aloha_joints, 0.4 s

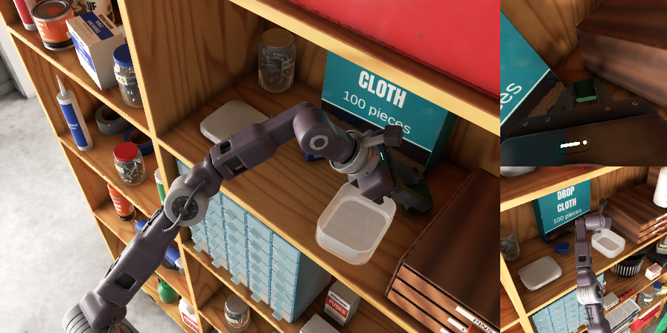R joints 10 42 -47 28 23 67 12, 635 -337 1335, 55 -55 -63, -71 -71 0, 44. Camera 60 -478 2027, 46 44 -77, 68 -73 -2
[0.177, 0.729, -0.823, 0.482, 0.393, 1.167, 0.213, 0.40]

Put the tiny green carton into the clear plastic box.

[0.006, 0.664, -1.020, 0.553, 0.240, 1.181, 0.428, 0.36]
